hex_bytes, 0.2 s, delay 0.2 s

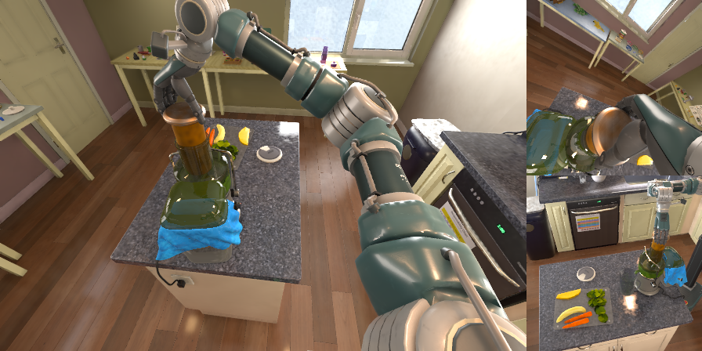R -196 261 465, 3 100 -3, -93 4 37, 87, tips 16 -8 124, 21 95 125, 3 93 125, -13 93 122, -28 99 105. Base. Head -28 45. Camera 724, 0 71 71, 100 0 0

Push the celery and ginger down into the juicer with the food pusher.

7FF8018268008008003ED800800800800800800800800800800800800800800800800800800800800
